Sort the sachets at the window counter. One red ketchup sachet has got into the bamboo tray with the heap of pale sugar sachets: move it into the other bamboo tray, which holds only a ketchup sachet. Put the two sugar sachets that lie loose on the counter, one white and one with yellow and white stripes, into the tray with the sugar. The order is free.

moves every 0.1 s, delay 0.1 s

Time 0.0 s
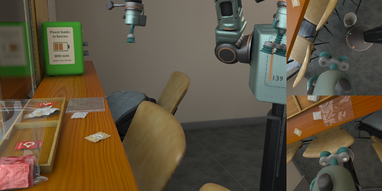C515 R486519513491599487487511598040e557447495 L575520426477597509588517545040e662454418

hold
R496502496499501500500
R488506491498502501500
R479512485495505503500
R473519479491507504500
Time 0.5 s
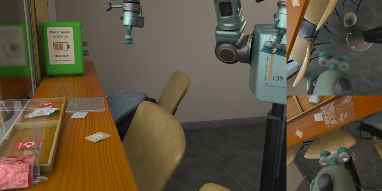C515 R483520511490598486489513599040e555448496 L575520426477597509588517545040e662454418

R471522477488509506500
R472523479487509507500
R472526479487510507500
R470530477489512505500
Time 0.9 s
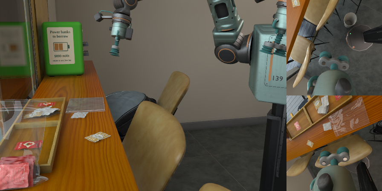C515 R471530502480594472499529596040e547450497 L575520426477597509588517545040e662454417

R468533475493513501500
R468535475498513497500
R470534476500511496500
R473530479500509497500
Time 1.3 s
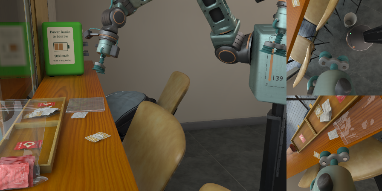C515 R458544491475592469517535592040e536458495 L575520426477597509588517545040e662454417

R480522484499507499500
R486514489
R493507494499502501500
hold
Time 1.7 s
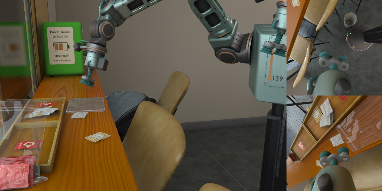C515 R451552485475592471525535590040e528465493 L575520426477597509588517545040e662454418

R500500499
hold
R500500500
R498505498501499499500
R496514494502497499500
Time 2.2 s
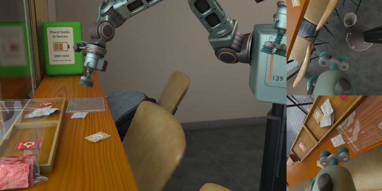C515 R450552485474592470525536590040e527466492 L575520426477597509588517545040e662454418

R493524489503495498500
R491531485505493496500
R490533484505492496500
R490531485504493497500
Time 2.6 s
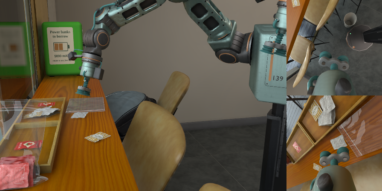C515 R448561481479594473520531593040e522473490 L575520426477597509588517545040e662454418

R492526487
R494520489501499500500
R495514492
R496510494
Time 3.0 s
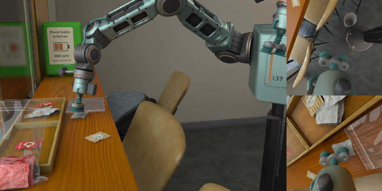C515 R444573475484596476515527595040e516483488 L575520426477597509588517545040e662454418

R498507496
R499505498
hold
hold
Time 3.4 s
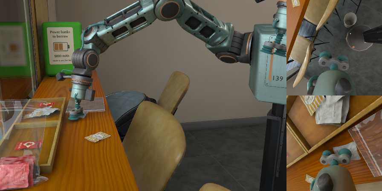C515 R443576473484596476515526595040e515486487 L575520426477597509588517545040e662454418

R501500500500500500460
R500501500
hold
hold
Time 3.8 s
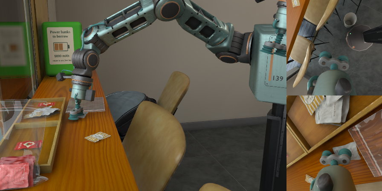C515 R443576473484596476515526595040e515486487 L575520426477597509588517545040e662454418

hold
hold
hold
hold
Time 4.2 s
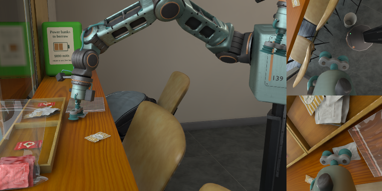C515 R443576473484596477515526596000e515486487 L575520426477597509588517545040e662454418

R501498496
R501494493
R499487494499501500500
R497482496499503500500
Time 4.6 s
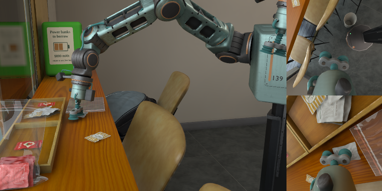C515 R443575472484596477515526596000e515485487 L575520426477597509588517545040e662454418

R493481498498509501500
R489483497497514502500
R487487496496517503500
R487490496496518504500
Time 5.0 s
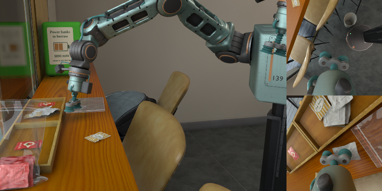C515 R440568470480595477526527593000e517482488 L575520426477597509588517545040e662454418

R487493496496518504500
R487494496496518505500
R487495496496518505500
R487496496497518504500
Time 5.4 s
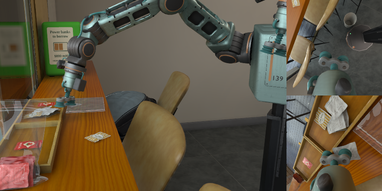C515 R435565468470593479547534582000e518480488 L575520426477597509588517545040e662454418

R487497496498518503500
R487498496499518503500
R487499496499518501500
R487499496500518499500
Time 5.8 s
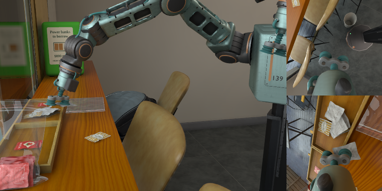C515 R429564467461591486565538566000e519482485 L575520426477597509588517545040e662454418

R487500496500518497500
R487501497500518497500
R486502497500518496500
R486503496499518496500
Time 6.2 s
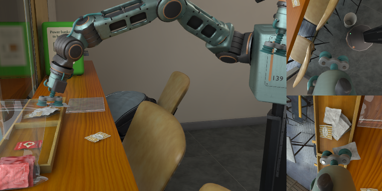C515 R424563465462593497582534546000e515487486 L575520426477597509588517545040e662454418

R485504496499518496500
R486506496499517496500
R487508497499515497500
R488511497499513499500
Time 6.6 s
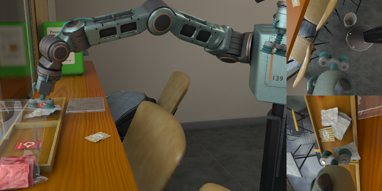C515 R418565463470595506593528523000e506499491 L575520426477597509588517545040e662454417

R492515498499510501500
R496518499499506501500
R499516499500502501500
R499513499
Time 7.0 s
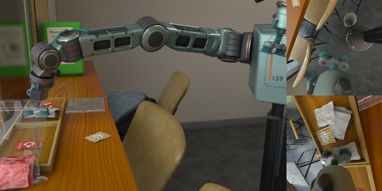C515 R415571463473596510596527509000e502511493 L575520426477597509588517545040e662454418

R499508499
R499504500
R500502500
hold
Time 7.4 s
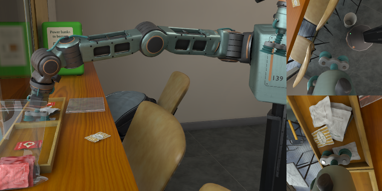C515 R414575462473596510596527509000e502515493 L575520426477597509588517545040e662454418

hold
hold
R499502500500500500530
hold
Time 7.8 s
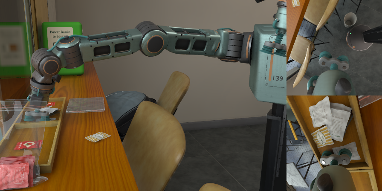C515 R415575462473596510596526509000e502514493 L575520426477597509588517545040e662454418

hold
hold
hold
hold
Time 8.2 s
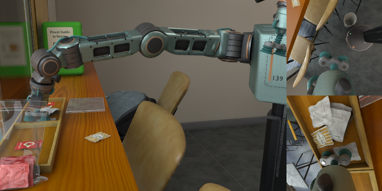C515 R415575463473596510596526508040e501515493 L575520426477597509588517545040e662454418

R500495501501499501500
R500485503
R499476510500495502500
R499470520501488505500
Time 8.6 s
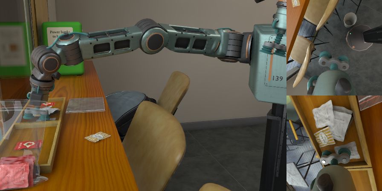C515 R414571463472596510596527510040e502512493 L575520426477597509588517545040e662454418

R500472529501484507500
R500477531501484508500
R499483533501483508500
R499488535501482506500
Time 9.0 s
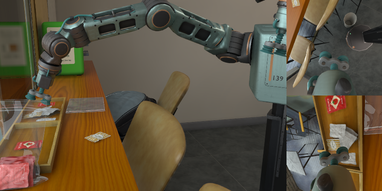C515 R414561475461592503588536531040e507493493 L575520426477597509588517545040e662454418

R499492536501482503500
R499494538501482499500
R498495539501482497500
R498497538501484497500
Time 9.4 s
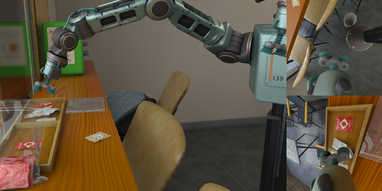C515 R413557490459591493576538553040e509485499 L575520426477597509588517545040e662454417

R499499533501487498500
R500500524501491499500
R500500514501496500500
hold
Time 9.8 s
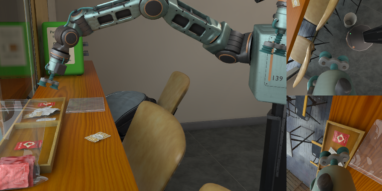C515 R413557503463592488567536565040e505484508 L575520426477597509588517545040e662454417

hold
R500500499500500500500
hold
R498504500500498500500
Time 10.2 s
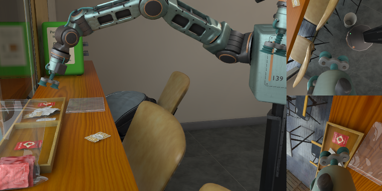C515 R413557503463592488566536566040e505484509 L575520426477597509588517545040e662454418

R495510501501496498500
R492516501501494496500
R489520500502492495500
R488522500502491495500
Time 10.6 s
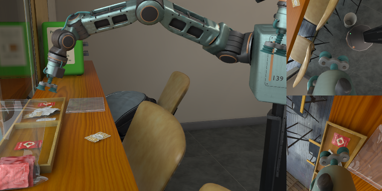C515 R410562503467594487563532570040e502489512 L575520426477597509588517545040e662454418

R488521500502492496500
R489519500501494497500
R491516498
R492513498
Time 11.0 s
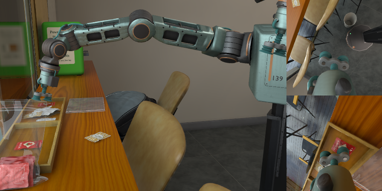C515 R405571503474596486557527578040e494507522 L575520426477597509588517545040e662454417

R494510497
R496507498
R498504499
R499502500
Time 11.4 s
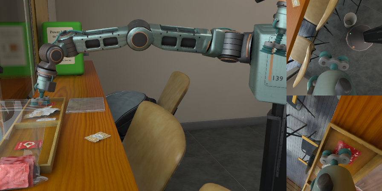C515 R403574502474596486557527578040e493513523 L575520426477597509588517545040e662454418

hold
hold
R500500500500500500460
hold
hold
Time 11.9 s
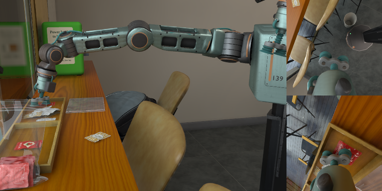C515 R403574502474596486557527578040e493513523 L575520426477597509588517545040e662454418

hold
hold
hold
hold
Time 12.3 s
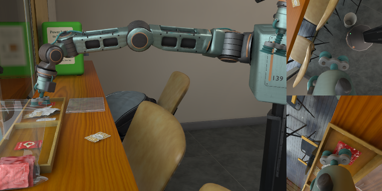C515 R403574502475596487557526578000e493514523 L575520426477597509588517545040e662454418

hold
hold
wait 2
R498500500
hold
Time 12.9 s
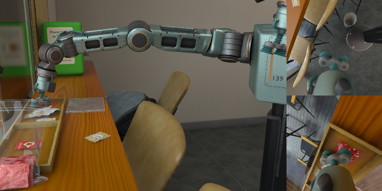C515 R403574502475596487557526578000e493514523 L575520426477597509588517545040e662454418

hold
R499500499
R499499499
R500491495
R502481490
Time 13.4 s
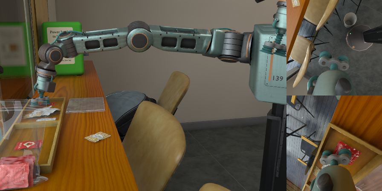C515 R403574502475596487557526578000e493514523 L575520426477597509588517545040e662454418

R506475476498500502500
R510475462497500503500
R513479450496500506500
R514484447495501509500
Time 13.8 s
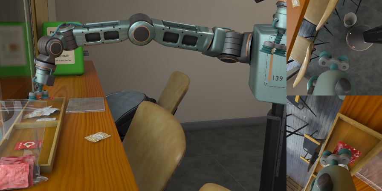C515 R405566493473595485557528577000e495506518 L575520426477597509588517545040e662454418

R515489446495501509500
R515493448496501506500
R515497446499501500500
R514502446501501495500
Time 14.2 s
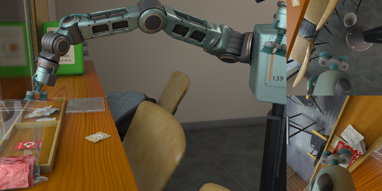C515 R412561471464591481555537575000e503495499 L575520425477597509588517545040e662454418

R513506446502501493500
R512508449502501494500e492543493
R511511456501500496500e495543489
R509515463e501538486
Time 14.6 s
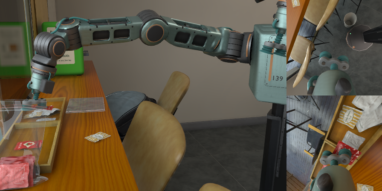C515 R418563448472595486559529576000e502508494 L575520426477597509588517545040e662454418

R506520475e503525487
R503522487e503514491
R500519495e502508494 Le500497498
R498515498499501501500e500507498
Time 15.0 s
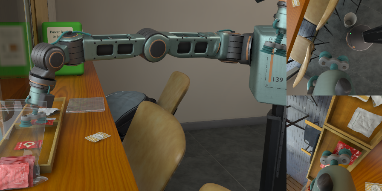C515 R422570438474596487559527576000e503520490 L575520425477597509588517545040e662455418

R497508499e500504499
R499506500e501504499 Le500501500
R499502499e499501500
Re499500500
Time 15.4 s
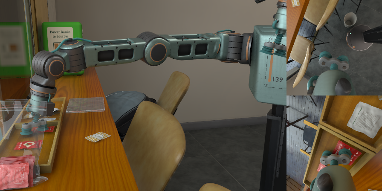C515 R422575437474596487560527575000e503522489 L575520426477597509588517545040e662454418

Re500501500
Re501500500 Le500497498
Re501500498
Re500499499
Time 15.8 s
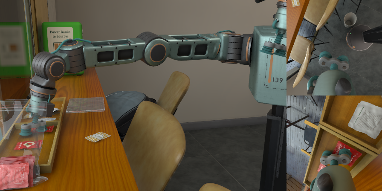C515 R421575437473595486560528575000e503522489 L575520426477597509588517545040e662454418

Re500501499 Le500501500
Re500500499
R500500500500500500500e501499498 Le499497498
R500499500500500500500 L500499500
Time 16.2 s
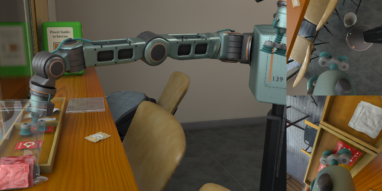C515 R421575437473595486560528575000e503522489 L575520426477597509588517545040e662454418

R499498500
R500502501500500500500
R500501500
hold
